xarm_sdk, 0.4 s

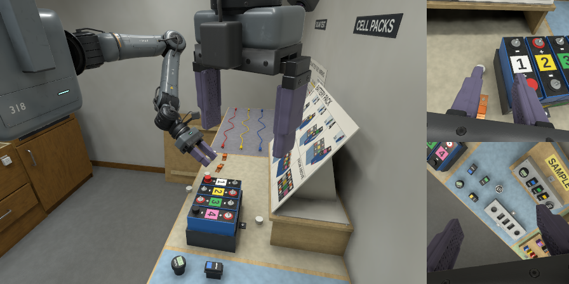R 603 -217 453, 2 6 -100, 85 -53 -2, 94. L 462 200 148, 78 -22 -59, -27 -96 0, 39. Base. Camera 621 -468 563, -19 87 -45, 98 20 -2
right.set_servo_cartesian([603.3, -216.6, 452.8, -179.1, -3.5, 58.2])
right.set_gripper_position(850)
left.set_servo_cartesian([462.1, 199.6, 148.1, 179.9, -54.1, -15.8])
left.set_gripper_position(350)
base.move(0.0, 0.0, 0.0)

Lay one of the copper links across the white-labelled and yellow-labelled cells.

right.set_servo_cartesian([603.6, -217.3, 452.9, -179.1, -3.4, 58.2])
left.set_servo_cartesian([459.8, 213.0, 62.4, 179.8, -54.5, -17.1])
base.move(0.1, 0.2, 0.0)
